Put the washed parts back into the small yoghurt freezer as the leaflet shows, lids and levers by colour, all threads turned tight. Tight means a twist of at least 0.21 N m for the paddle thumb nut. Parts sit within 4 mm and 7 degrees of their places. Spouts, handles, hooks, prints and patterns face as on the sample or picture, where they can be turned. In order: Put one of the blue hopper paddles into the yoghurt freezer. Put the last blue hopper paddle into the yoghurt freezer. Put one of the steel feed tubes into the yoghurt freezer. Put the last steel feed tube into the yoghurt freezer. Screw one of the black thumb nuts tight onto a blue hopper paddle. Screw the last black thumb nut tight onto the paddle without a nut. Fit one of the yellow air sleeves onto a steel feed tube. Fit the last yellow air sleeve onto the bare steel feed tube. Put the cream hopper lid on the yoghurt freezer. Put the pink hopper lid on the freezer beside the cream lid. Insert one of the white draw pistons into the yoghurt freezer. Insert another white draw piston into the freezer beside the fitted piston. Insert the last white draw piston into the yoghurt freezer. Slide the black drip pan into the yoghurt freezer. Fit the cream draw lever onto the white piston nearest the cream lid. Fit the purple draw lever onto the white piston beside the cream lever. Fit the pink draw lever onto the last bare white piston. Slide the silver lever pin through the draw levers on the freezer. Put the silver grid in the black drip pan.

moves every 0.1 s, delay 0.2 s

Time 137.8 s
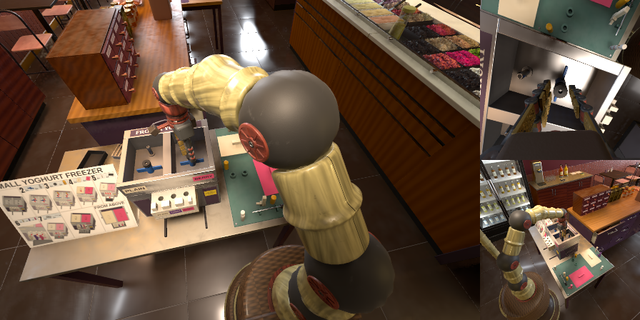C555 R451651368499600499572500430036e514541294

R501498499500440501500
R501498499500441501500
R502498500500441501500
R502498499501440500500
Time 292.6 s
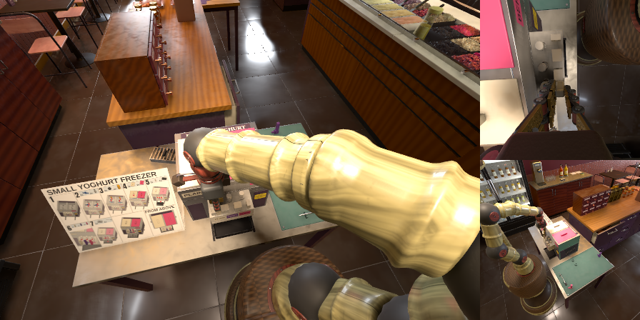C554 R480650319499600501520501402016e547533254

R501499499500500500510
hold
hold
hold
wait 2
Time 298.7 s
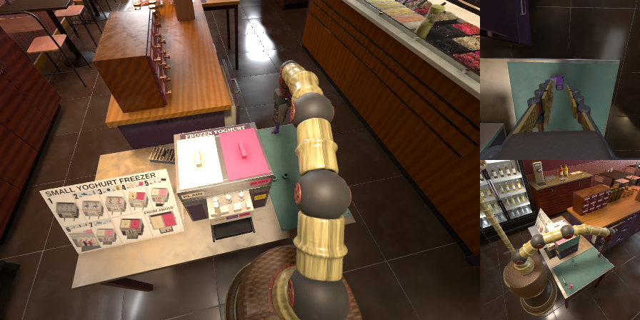C555 R551695458499600501596500529030e547596357

R499511499
hold
hold
hold
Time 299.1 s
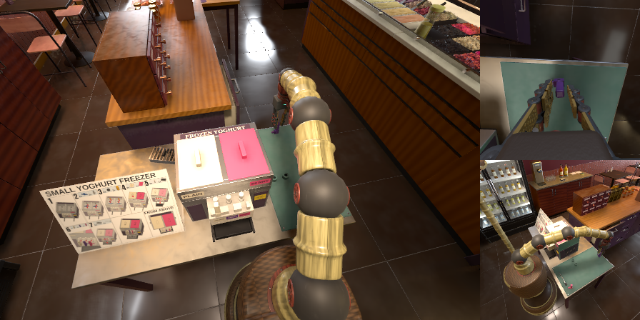C555 R551702458499600500595500530030e547599358

hold
R500499499500500500470
hold
hold
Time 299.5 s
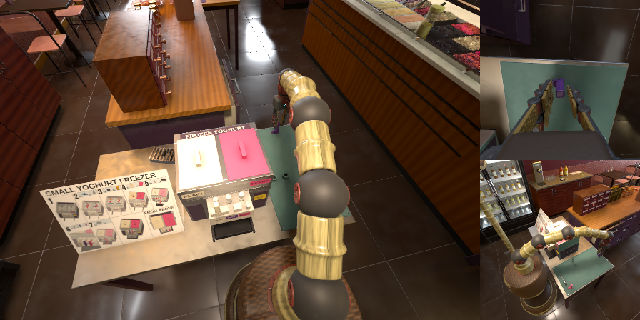C555 R551702458499600501595500530030e547599358

R499497498
hold
hold
hold
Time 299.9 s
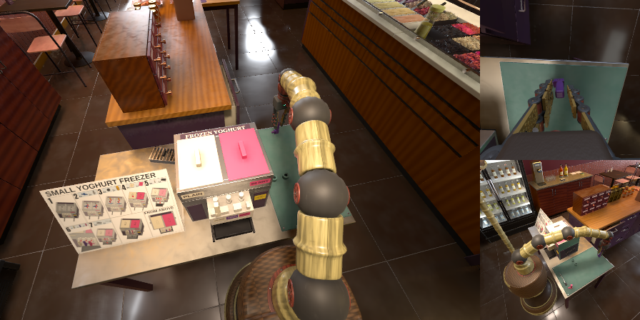C555 R551702458499600501595500530024e547598358

hold
hold
hold
hold
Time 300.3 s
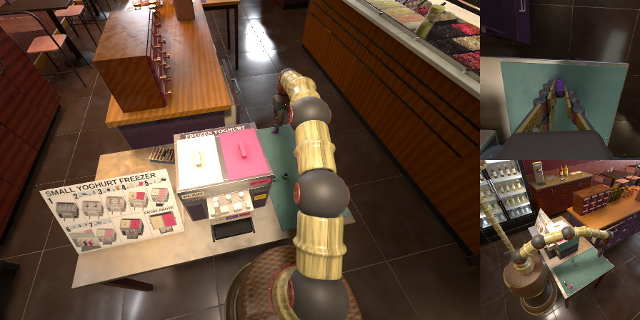C555 R551702458499600501595500530016e547599358

hold
R499487495500501500500
R498474489500502500500
R495462476501505500500
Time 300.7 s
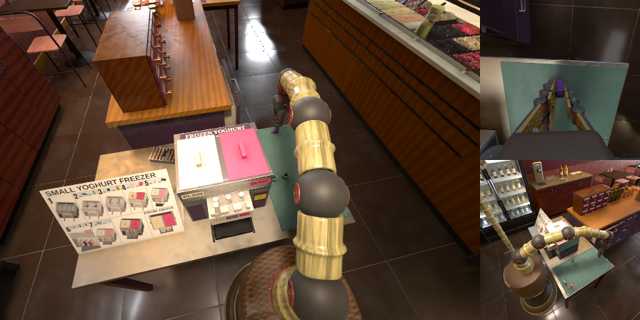C555 R551702458499600500595500530016e547598357

R493460462500508500500
R491460454500510500500
R491461452499511500500
R491463452499511500500
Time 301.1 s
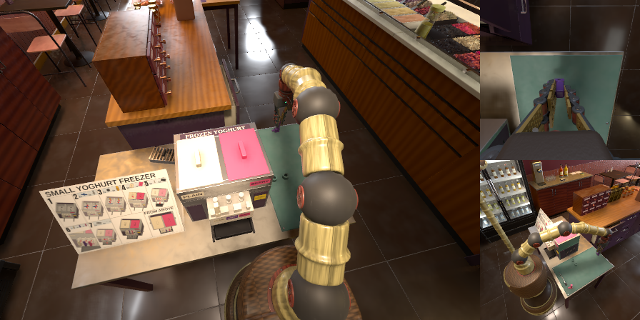C555 R549688448499600502598500522016e546578346

R491464452498511500500
R492464452498512500500
R492463451498512500500
R492463451499512501500
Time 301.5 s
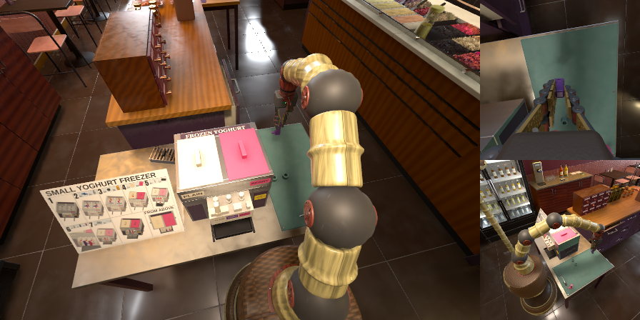C555 R545674429500600502600500507016e544560329

R492463451499512501500
R492464451499512500500
R493463451498513500500
R493464451498514500500
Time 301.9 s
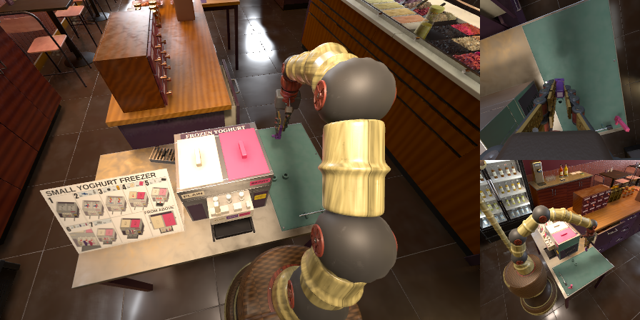C555 R542660410499600502600501490016e543546310

R494464451499514500500
R494465451499514500500
R494464450499515500500
R491464451498515501500
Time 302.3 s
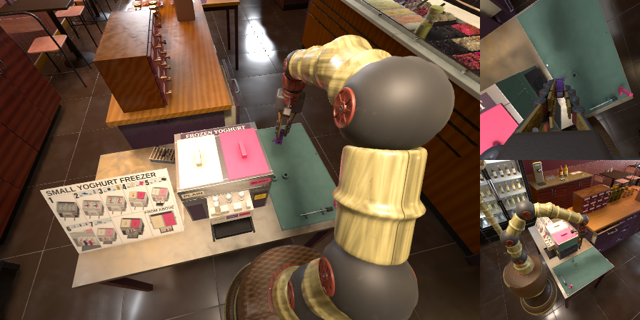C555 R540646391500600502596501472016e542536289

R489464452498514501500
R486466452498513500500
R483468452499512500500
R479473451499513500500
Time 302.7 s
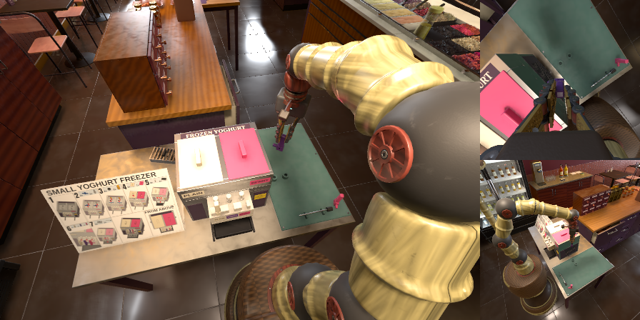C554 R536633372499600502589501454016e542531268

R476478450499515501500
R473487449499516501500
R471495449499517501500
R469504451499518500500
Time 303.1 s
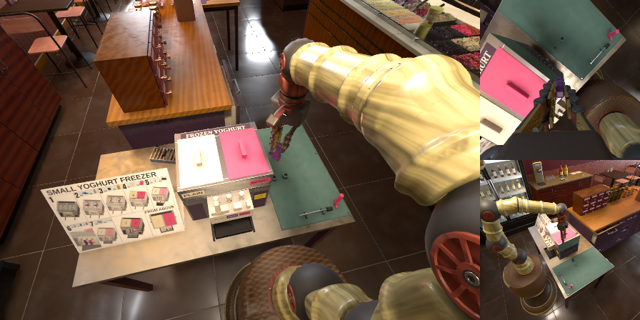C554 R527624352500600502578501438016e545530248

R468512453499519501500
R467519456498519501500
R467523458498519501500
R467526461499519501500
